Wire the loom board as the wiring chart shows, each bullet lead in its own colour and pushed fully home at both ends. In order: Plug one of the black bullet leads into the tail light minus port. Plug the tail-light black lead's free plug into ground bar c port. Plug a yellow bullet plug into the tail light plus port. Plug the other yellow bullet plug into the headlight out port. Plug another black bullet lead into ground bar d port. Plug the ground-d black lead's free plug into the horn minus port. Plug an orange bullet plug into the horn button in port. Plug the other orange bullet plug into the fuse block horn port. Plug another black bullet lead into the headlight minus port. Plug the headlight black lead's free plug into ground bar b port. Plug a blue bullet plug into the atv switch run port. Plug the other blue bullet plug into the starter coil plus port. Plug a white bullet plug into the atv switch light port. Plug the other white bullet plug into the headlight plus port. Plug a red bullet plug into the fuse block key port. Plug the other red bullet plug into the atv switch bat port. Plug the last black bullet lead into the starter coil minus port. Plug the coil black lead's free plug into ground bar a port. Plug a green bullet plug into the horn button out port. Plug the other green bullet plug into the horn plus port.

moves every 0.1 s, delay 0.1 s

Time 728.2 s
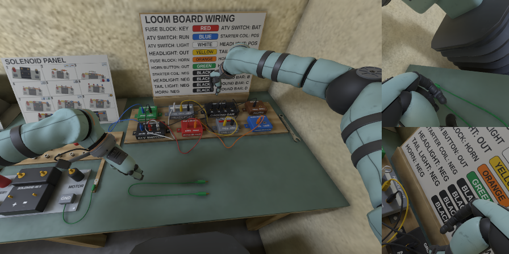C548 R531598390505600502458500591012t513522605i512557605m505536562e586544311 L464609299502600504408501540010t514477590i514444592m506464562e382565267 E495543

L534495502501518498500
L536498503502518498500
L537501503502518498500
L537503503502518498500
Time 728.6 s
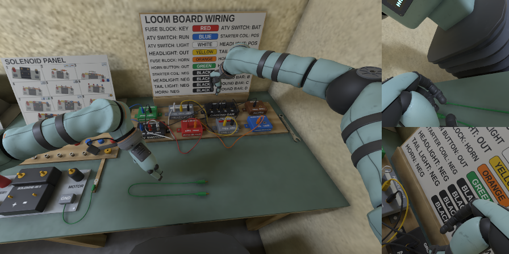C548 R531598390505600502458500591012t513522605i512557605m505536562e586544311 L479608300507600505423502564010t514477590i514444592m506464562e394569281 E495543

L537504503502518498500
L536506503502518497500
L535507503502517497500
L534509502502517498500
